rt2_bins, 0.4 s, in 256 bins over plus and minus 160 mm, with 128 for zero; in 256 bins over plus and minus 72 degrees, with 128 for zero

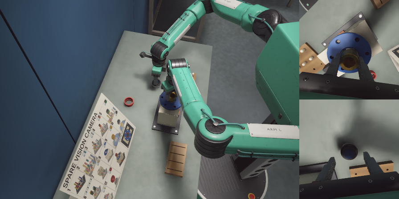R 473 -424 75, 1 1 -100, -42 -91 -1, 68. L 453 -219 178, 0 0 -100, 95 32 0, 40. Base. Camera 724 383 1115, -14 -54 -83, -98 21 3

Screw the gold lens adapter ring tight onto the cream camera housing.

0 128 128 128 128 128 128 97 128 128 128 128 128 128 135 128 128 128
